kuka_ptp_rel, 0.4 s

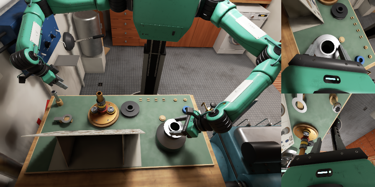R joints 62 79 -73 97 -74 91 -116, 457 -485 1095, -28 31 -91, -74 -67 0, 48. L joints 80 35 -103 80 -52 60 -84, 611 96 1041, -25 -59 -77, -93 38 1, 72. Torso joints 831. Base. Camera 980 -78 1685, -65 0 -76, -7 100 6

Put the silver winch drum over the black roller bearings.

L: PTP_REL {A1 0.14, A2 -0.07, A3 0.06, A4 -0.09, A5 0.07, A6 0.21, A7 0.14}
L: GRIP(46.9)
